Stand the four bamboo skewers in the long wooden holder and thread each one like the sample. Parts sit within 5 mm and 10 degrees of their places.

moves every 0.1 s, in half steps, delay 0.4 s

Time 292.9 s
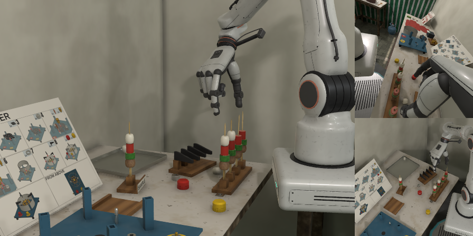C512 R542572631517598490432504427064t522509676i522626678m509562606r486557594l470556584e590465582

R470510524514536511500t500509500i500488500
R471510523513534509500t500509500i500488500
R471512522513536509500t500510500i500494500
R471514519512536510500t500509500i500494500
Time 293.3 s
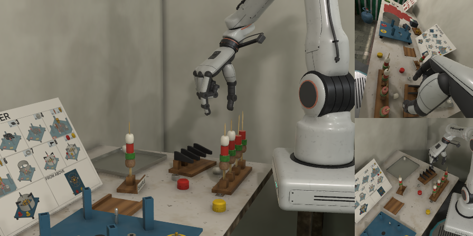C512 R535574637508600496415504447043t522522677i522611678m509562606r486557594l470556584e592464578

R474516515512536510500t500501499i500497499m500500499
R478518513513536507500t500501499i500494499m500500496r500500497l500500498
R481522512513536507500t499502500i499498500m499500500r499500500l500500501
R484522513512536505500t500503500i500498500m499500500r500500499l500500499
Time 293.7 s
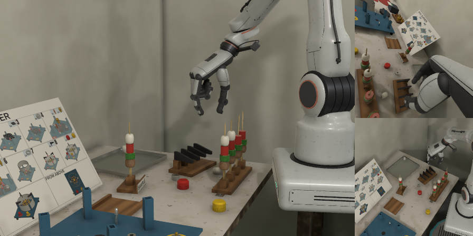C512 R528577643502600503404502472025t522533677i522597678m509562606r486557594l470556584e594463573

R487522513511538504500t500503500m500500498r500501498l501500498
R488520513511538504500t500501500i499500500m500500501r500500501l501500501
R493520513511536504500t500502500i500497500m500500501r500500501l501500500
R495520512510536502500t500500501i499501500m500500503r500500502l500500502
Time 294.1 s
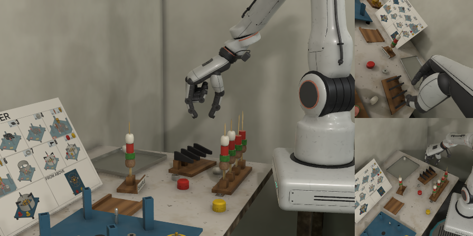C512 R523581647498599510400498499019t522537676i522592678m509562603r486557592l470556583e596462569

R496520511510538502500
R500520509509536500500
R503520505508536498500
R500518504508538498500
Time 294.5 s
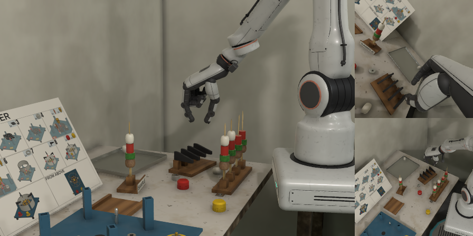C512 R521586651500599517404496526016t521540676i522592678m509562604r486557593l470556584e597462566

R503518501510538497500
R504516496507538496500i501500500m499500500
R507516492506536495500
R511518490506536495500
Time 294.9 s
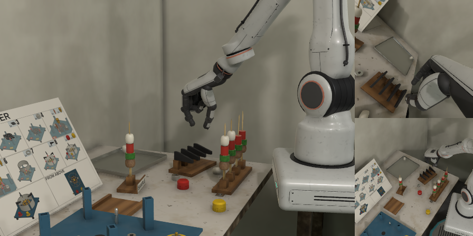C512 R521591654505598521414494551017t521539677i521593678m509562606r486557594l470556584e596462566

R514516488506536495500
R516514487505538493500
R518516487504538491500
R519516484503536492500
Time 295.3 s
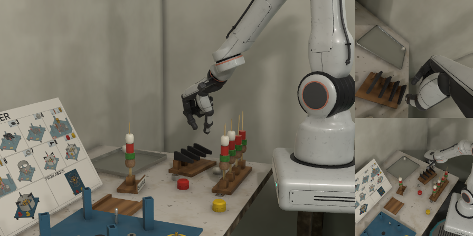C512 R523595653514596523432492573017t521539677i522593678m508562606r486557594l470556584e594462567

R519514484501536493500
R518512482501536493500
R516514479498536492500
R513514478498538492500
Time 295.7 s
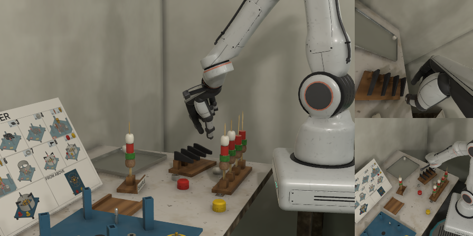C512 R527598651524595521455492589017t521539677i523593678m508562606r486557594l470556584e588463570

R509518478496538493500
R504520473495536494500
R504524469492536493500m499500500
R503532461492536493500
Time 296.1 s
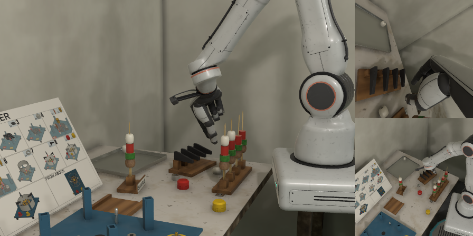C512 R531601646533593514480493598017t521539677i523593678m508562606r486557594l470556584e581465572

R502540459492534493500
R502544468495524494500
R501544479496514496500m499500500
R501526493i501500500
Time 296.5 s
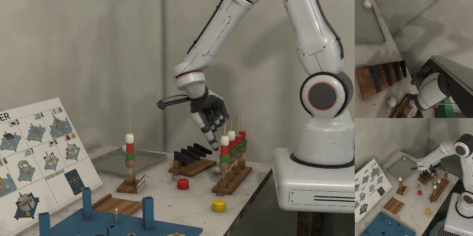C512 R533605640539592500509496600017t521539677i523593678m508562606r486557594l470556584e571468576

R504508498497502499500m499500500
R502498499
Ri501501500
R500500500m499500500
